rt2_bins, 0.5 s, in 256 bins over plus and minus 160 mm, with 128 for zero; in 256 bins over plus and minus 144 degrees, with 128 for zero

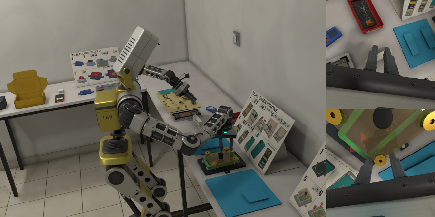R 514 -135 835, 0 0 -100, -93 36 0, 37. L 425 277 948, 63 -33 -70, -47 -88 0, 14. Base. Camera 120 -1704 1835, 5 91 -42, 99 -10 -10

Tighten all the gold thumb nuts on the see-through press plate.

0 129 128 127 128 128 128 168 128 128 128 128 128 128 222 128 128 128
